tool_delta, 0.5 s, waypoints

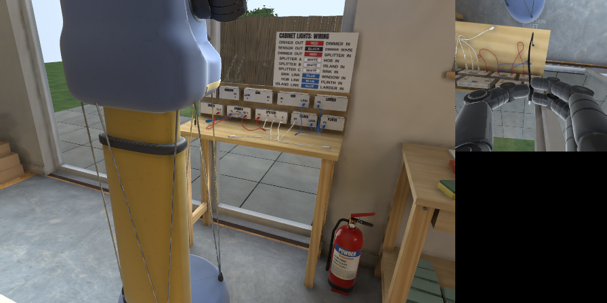R -162 85 1774, 6 99 8, -92 3 39, 2, tips 0 -14 159, 15 8 161, -15 12 161. Camera 1377, 1 37 93, 100 -1 0

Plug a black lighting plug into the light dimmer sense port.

R508416589500500500498t500515490i500489493m500486492
